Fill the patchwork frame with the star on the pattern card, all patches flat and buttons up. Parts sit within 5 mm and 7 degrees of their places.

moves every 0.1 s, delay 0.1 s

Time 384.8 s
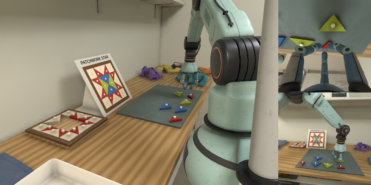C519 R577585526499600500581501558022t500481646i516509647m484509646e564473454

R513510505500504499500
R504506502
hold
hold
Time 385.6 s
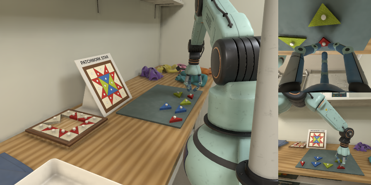C519 R581589528500600500584500554022t500481646i516509647m484509646e568478456

R500516498
R500513499
R500508500
R500504500
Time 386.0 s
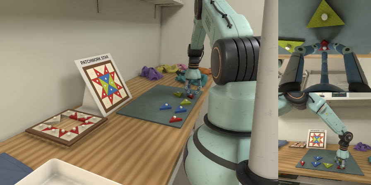C519 R581595527500600500584500554022t500481646i516509647m484509646e568481458

hold
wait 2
Rt500505500i496498500m504498500
hold
Ri496497500m504498500
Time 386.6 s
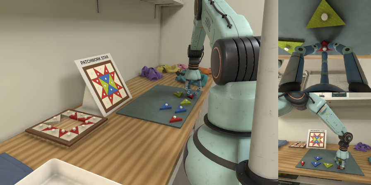C519 R581596527500600500584500554021t500482646i516509647m484509647e568482458

Rt500505500i496497500m504498500
Ri496497500m504498500
Rt500505500i495498500m504498500
Rt500501499i498499499m502499499
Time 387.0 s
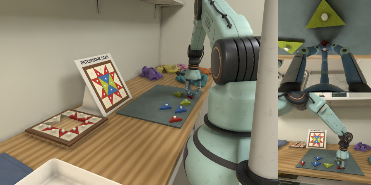C519 R581596527500600500584500554010t500488647i511506647m489507647e568482458

Rt500504497i494497496m506497496
Rt500505497i492495495m507496495
Ri493496496m507496496
R500495500
R500487500
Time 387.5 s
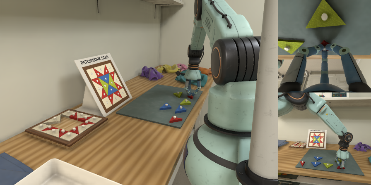C519 R581596527500600500584500554008t500488646i510506647m490506646e568482458

R497481498
R491480495500497500500
R481481489500493500500
R469485482500488500500
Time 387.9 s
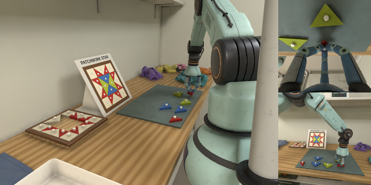C519 R580589526500600500583500555008t500488646i510506647m490506646e567477456

R459490474500484500500
R451495467499481500500
R448499463499479500500
R448500461500479500500
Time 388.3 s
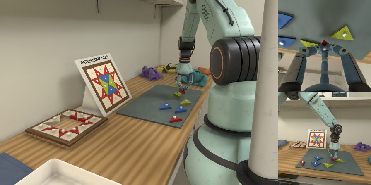C519 R563584516500600501569499572008t500488646i510506647m490506646e557466449

R448500458500478500500
R450500457499478501500
R451500458499479501500
R451500458499479500500
